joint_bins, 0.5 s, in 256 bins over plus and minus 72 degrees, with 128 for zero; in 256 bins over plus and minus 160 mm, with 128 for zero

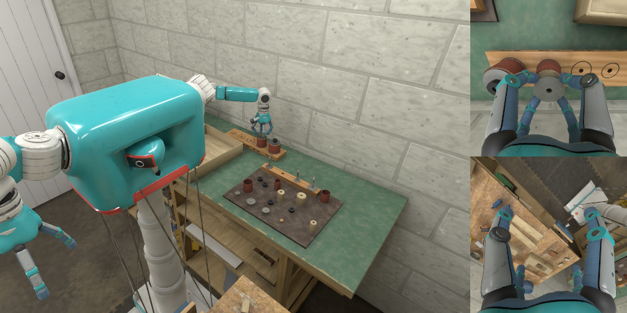R joints 85 105 -59 127 115 -101 -43, 298 -379 454, 1 -9 -100, 2 100 -9, 126, tips 0 -73 123, 72 0 123, 0 72 123, -72 0 123. L joints -52 46 48 90 68 -83 -2, -14 738 109, 0 0 -100, -72 -70 0, 45, tips 0 30 122, 29 0 123, 0 -28 123, -29 0 123. Torso joints 625. Base. Camera 775 -360 901, -55 61 -58, 75 66 -1

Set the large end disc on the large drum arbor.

128 128 128 128 128 128 128 255 128 128 128 128 128 128 128 128 128 128 128 128 129 128 127 127 127 129 128 60 128 128 128 128 128 128 128 128 128 128 128 128 128 128 128 128
